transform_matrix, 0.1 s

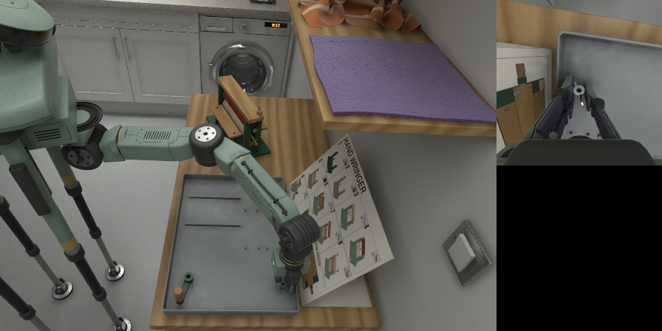R 661 -497 24, 0 0 -100, -98 21 0, 16. Base. Camera 371 -829 890, 29 64 -71, 93 -35 7
matrix: -0.211 -0.978 -0.001 0.661 -0.978 0.211 0.000 -0.497 0.000 0.001 -1.000 0.024; gripper: 0.016
base: 0.000 0.000 0.000

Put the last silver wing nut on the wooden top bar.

matrix: -0.211 -0.977 -0.002 0.661 -0.977 0.211 -0.001 -0.497 0.002 0.001 -1.000 0.031; gripper: 0.000
